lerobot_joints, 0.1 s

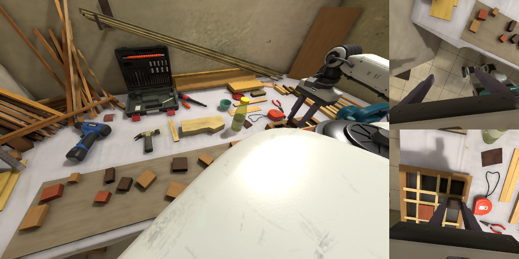R joints 91 130 -86 94 -91 95 -95, 93 -688 77, -1 -1 -100, 85 -52 0, 44. L joints 117 74 -85 120 113 -112 51, 330 330 225, 0 0 -100, 0 -100 0, 128. Torso joints 360. Base. Camera 125 -59 461, 48 -51 -71, -73 -68 0
{"right_j1.pos": 91.4, "right_j2.pos": 129.9, "right_j3.pos": -86.4, "right_j4.pos": 93.5, "right_j5.pos": -91.3, "right_j6.pos": 94.8, "right_j7.pos": -94.8, "right_grip.pos": 34, "left_j1.pos": 116.6, "left_j2.pos": 73.9, "left_j3.pos": -84.6, "left_j4.pos": 120.2, "left_j5.pos": 113.1, "left_j6.pos": -112.1, "left_j7.pos": 51.2, "left_grip.pos": 100, "t1.pos": 359.6, "forward.pos": 0.0, "left.pos": 0.0, "turn_left.pos": 0.0}

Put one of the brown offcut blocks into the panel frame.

{"right_j1.pos": 91.9, "right_j2.pos": 130.1, "right_j3.pos": -87.0, "right_j4.pos": 93.1, "right_j5.pos": -91.2, "right_j6.pos": 93.9, "right_j7.pos": -94.9, "right_grip.pos": 26, "left_j1.pos": 116.5, "left_j2.pos": 73.9, "left_j3.pos": -84.5, "left_j4.pos": 120.2, "left_j5.pos": 113.1, "left_j6.pos": -112.1, "left_j7.pos": 51.2, "left_grip.pos": 100, "t1.pos": 359.7, "forward.pos": 0.0, "left.pos": 0.1, "turn_left.pos": 0.0}
